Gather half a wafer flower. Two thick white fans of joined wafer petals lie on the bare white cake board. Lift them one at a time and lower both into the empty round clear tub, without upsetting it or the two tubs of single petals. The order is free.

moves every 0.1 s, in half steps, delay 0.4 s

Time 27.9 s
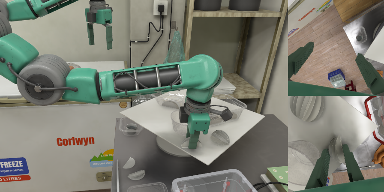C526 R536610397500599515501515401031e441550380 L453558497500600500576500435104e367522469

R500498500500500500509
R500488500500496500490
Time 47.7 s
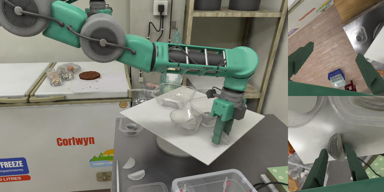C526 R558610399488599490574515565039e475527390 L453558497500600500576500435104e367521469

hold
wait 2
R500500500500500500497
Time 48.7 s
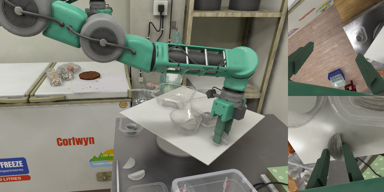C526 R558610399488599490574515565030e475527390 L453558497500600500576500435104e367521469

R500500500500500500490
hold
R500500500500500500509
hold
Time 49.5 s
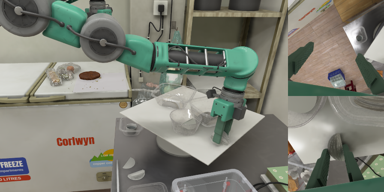C526 R558610399488599490574515565030e475527390 L453558497500600500576500435104e367521469

hold
R500490500
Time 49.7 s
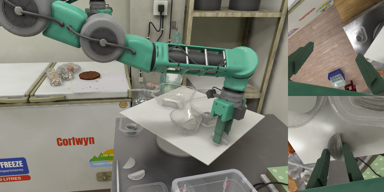C526 R558610399488599490574515565030e475527390 L453558497500600500576500435104e367521469

R501476498498500499500
R503452499495502496500
R500434500494502495500
R495420502491502491500
R488418508488502488500
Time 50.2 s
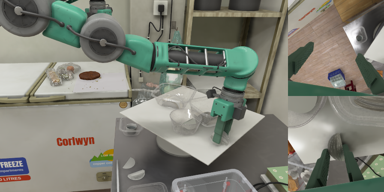C526 R558610399488599490574515565030e475527390 L453558497500600500576500435104e367521469

R471442520481502483500
R454470534475504478500
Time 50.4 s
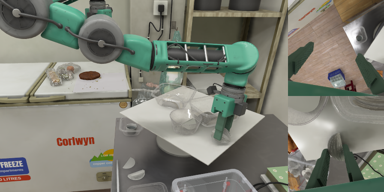C526 R559605399490599489575515565030e473528390 L453558497500600500576500435104e367521469

R443494540471504476500
R442502542469504475500
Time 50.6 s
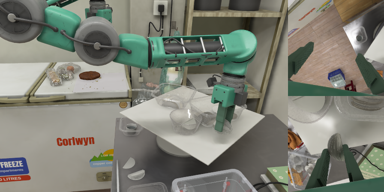C526 R559597399493599486576515564030e470529390 L453558497500600500576500435104e367521469

R442502542469504475500
R442502542470504474500
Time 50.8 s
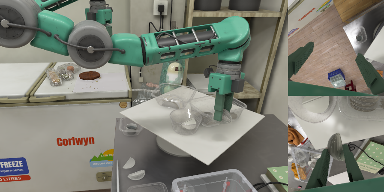C526 R557590401499598481577513563030e465532391 L454558497500600500576500435104e367521469

R445502541471504476500
R451500535474502480500
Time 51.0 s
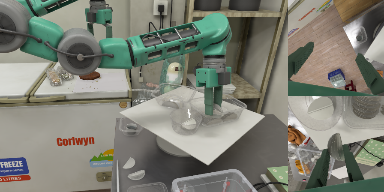C526 R551589405507595471579513560030e457537394 L453558497500600500576500435104e367521469

R465498528481502485500
R475500517489502491500
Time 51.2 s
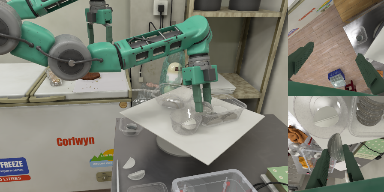C526 R545589409514591461581512558030e450541396 L453558497500600500576500435104e367521469

R488502508495502496500
hold
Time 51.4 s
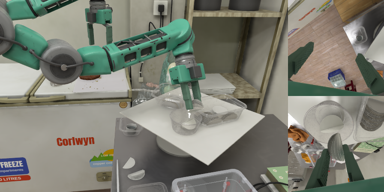C526 R539589413522585452583510555030e444544397 L453558497500600500576500435104e367521469

R500500500
hold
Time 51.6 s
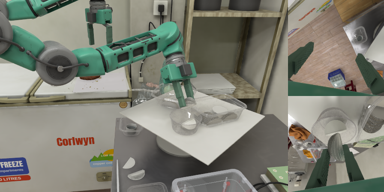C526 R535589417526580446583509554030e440545398 L453558497500600500576500435104e367521469

hold
R500506500
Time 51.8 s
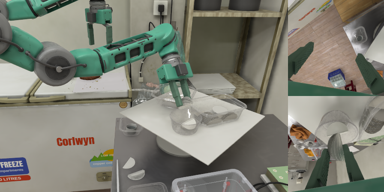C526 R534589417527578444584509553030e439546399 L453558497500600500576500435104e367521469

R500514500
R500528500497498501500
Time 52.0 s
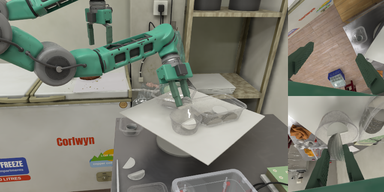C526 R534589418527578444584509553030e439546399 L453558497500600500576500435104e367521469

R500536500
R500540500
